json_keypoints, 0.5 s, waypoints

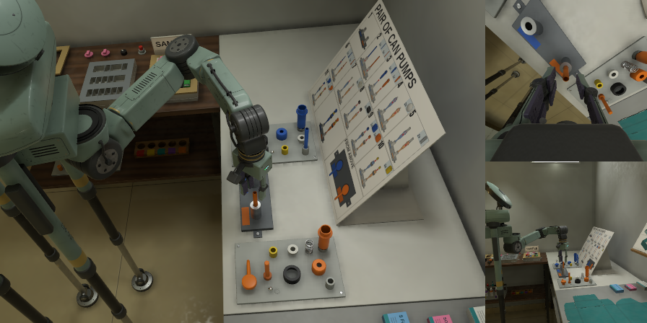R 611 -131 136, 0 0 -100, 65 -76 0, 36. Base. Camera 505 -793 1053, 8 64 -77, 98 -20 -7
{"arm": {"points": [611.5, -130.4, 256.4, 593.0, -109.2, 136.4, 629.5, -152.0, 136.4]}, "base": [0.0, 0.0, 0.000]}

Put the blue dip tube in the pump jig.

{"arm": {"points": [669.5, -76.7, 286.4, 650.8, -55.3, 166.5, 687.3, -98.1, 166.3]}}
